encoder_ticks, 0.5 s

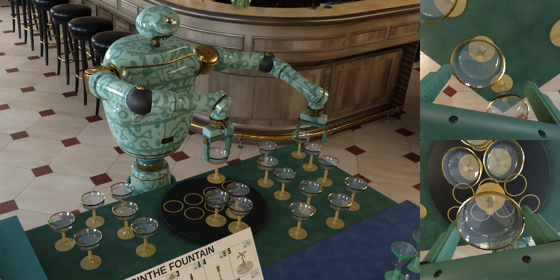R joints 105 5 -102 90 126 -95 112, 438 39 261, 0 0 -100, 1 -100 0, 87. L joints 58 79 -66 75 113 -90 -40, 405 602 150, -3 1 -100, -88 -48 2, 110. Torso joints 327. Base. Camera 1625 -916 1136, -70 54 -47, 60 80 3
3241,2101,890,3071,3482,971,3321,87,2707,2950,1294,2896,3336,1030,1587,110,327,0,0,2048

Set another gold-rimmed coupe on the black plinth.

3241,2103,890,3072,3483,970,3320,84,2707,2950,1294,2898,3335,1029,1590,110,327,-19,32,2008
